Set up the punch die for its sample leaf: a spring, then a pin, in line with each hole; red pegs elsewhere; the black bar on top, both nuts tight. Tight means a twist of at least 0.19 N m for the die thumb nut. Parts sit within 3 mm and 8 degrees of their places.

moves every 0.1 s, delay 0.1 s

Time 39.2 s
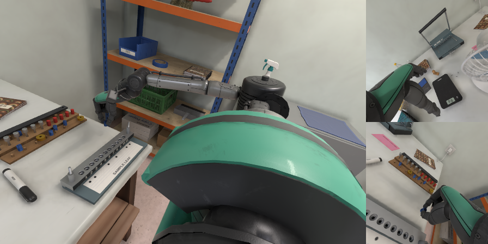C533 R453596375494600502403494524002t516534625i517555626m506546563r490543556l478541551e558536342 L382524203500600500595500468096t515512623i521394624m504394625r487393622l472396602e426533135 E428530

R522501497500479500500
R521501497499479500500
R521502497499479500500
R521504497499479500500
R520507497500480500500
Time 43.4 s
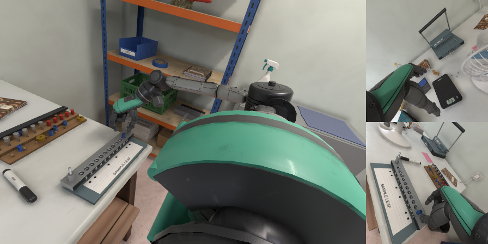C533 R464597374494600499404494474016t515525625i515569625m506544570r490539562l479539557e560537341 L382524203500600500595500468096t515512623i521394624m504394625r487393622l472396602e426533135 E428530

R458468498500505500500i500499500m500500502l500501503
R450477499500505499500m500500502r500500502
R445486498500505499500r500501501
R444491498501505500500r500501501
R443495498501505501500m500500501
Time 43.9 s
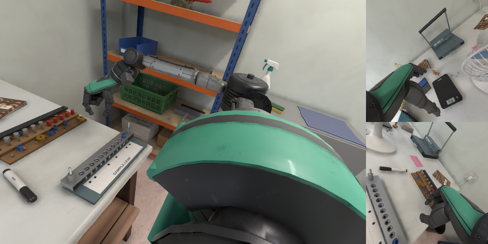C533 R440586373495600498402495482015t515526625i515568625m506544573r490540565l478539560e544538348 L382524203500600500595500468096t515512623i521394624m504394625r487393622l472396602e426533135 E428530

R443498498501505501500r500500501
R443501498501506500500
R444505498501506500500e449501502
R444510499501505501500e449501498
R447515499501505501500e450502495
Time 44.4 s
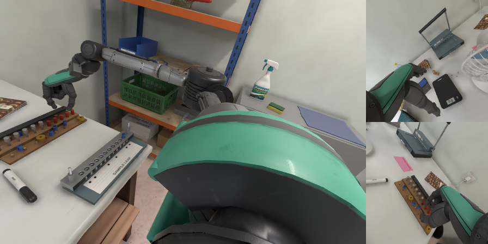C533 R412587372494600499401494491015t515526625i515568625m506544574r490540566l478540560e518540350 L382524203499600500595501468096t515512623i521394624m504394625r487393622l472396602e426533135 E428530

R457525499501505500500
R467531500501505501500
R482529501501503501500
R494524501501502501500
R500514501
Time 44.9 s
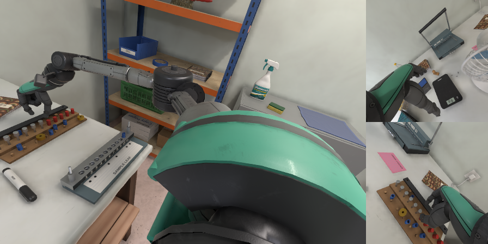C533 R398599371494600499400494497015t515526625i515568625m506544574r490540566l478540560e504543347 L383523203500600500595500468096t515512623i521394624m504394625r487393622l472396602e426533135 E428530

R501507500
R500502500
hold
hold
hold
R500506500t500505500i500495500
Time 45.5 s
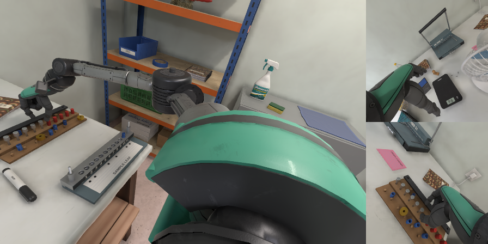C533 R398601371494600500400494498015t515526625i515568625m506544574r490540566l478540560e504544347 L383523203500600500595500468096t515512623i521394624m504394625r487393622l472396602e426533135 E428530

R500513499
R500513499t500505500i500495500
R500507500t500505500i500495500
R500502500t499505500i500495500
Rt499505500i500495500
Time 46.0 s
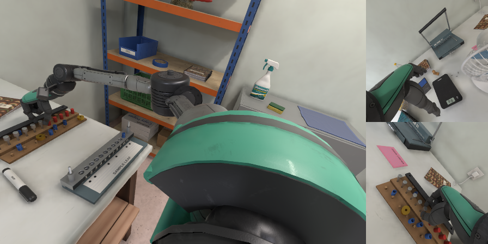C533 R398606371494600500400494498004t515533625i516560626m506544574r490540566l478540560e503546347 L383523203500600500595500468096t515512623i521394624m504394625r487393622l472396602e426533135 E428530

Rt500505500i501494500
R501498500t501504499i501496499r500500499
R501490500t501508497i501492497m500500497r500500497l501500498
R502480500
R512470500t501510497i502490497m500500497r500500497l501500497
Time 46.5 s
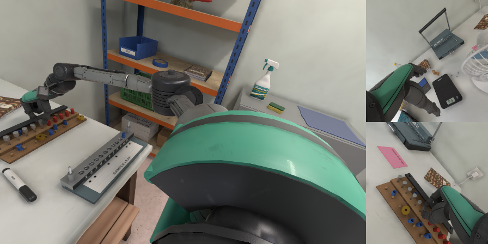C533 R398602371493600500400493498001t515535624i516558626m506544572r490540564l479540558e504545347 L383523203500600500595500468096t515512623i521394624m504394625r487393622l472396602e426533135 E428530

R525467501m500500497r500500497
R539472502m500500497r500500497l500500498
R548481501i501490497m500500497r500500497l500500498
R553489501
R554492501m500500497r500501498l500501498
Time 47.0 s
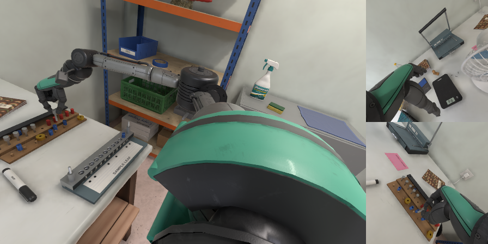C533 R417590372493600501400493498001t515535625i516558626m507544568r490540560l479540555e525540350 L383523203500600500595500468096t515512623i521394624m504394625r487393622l472396602e426533135 E428530

R555495501
R555497502
R555498502m500500498r499501498l500501498
R555499502
R555499501e546497483
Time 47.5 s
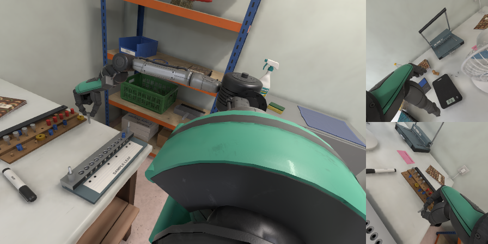C533 R444588373493600501400493498001t515535625i516558626m507544564r490541557l478541552e550537346 L383523203500600500595500468096t515512623i521394624m504394625r487393622l472396602e426533135 E428530

R554500501498500499500r500502499e542499481
R550501501e538501480
R544504501
R530507501
R516510501
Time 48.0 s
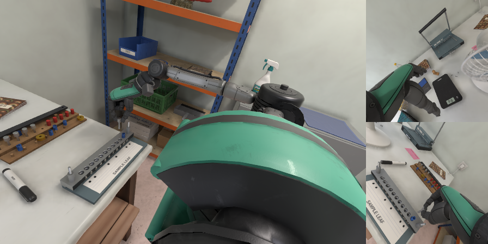C533 R466590373494600500400494498001t515535625i516558626m507544564r490543556l478542552e567537337 L383523203500600500595500468096t515512623i521394624m504394625r487393622l472396602e426533135 E428530

R505509500
R501506500
hold
hold
R500500500
hold
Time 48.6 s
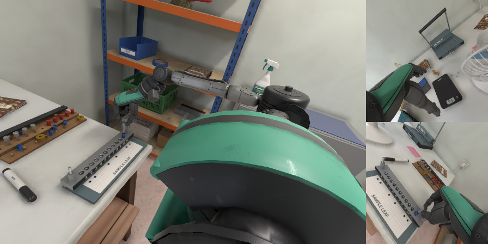C533 R468593373494600500400494498001t515535625i516558626m507544564r490543556l478542552e568537336 L383523203500600500595500468096t515512623i521394624m504394625r487393622l472396602e426533135 E428530

hold
R500500500
R499502501
R499503501
R500504500
R501505500
R501506500
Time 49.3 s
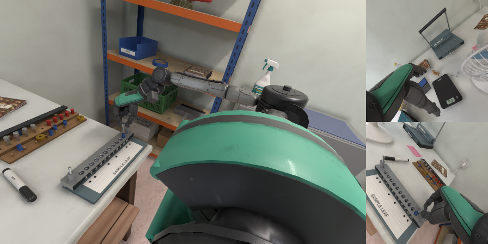C533 R467595374494600500400494498001t515535625i516558626m507544564r490543556l478542552e567537337 L383523203500600500595500468096t515512623i521394624m504394625r487393622l472396602e426533135 E428530

R500505500
R500505500
R500505500
R500505500
R500505500
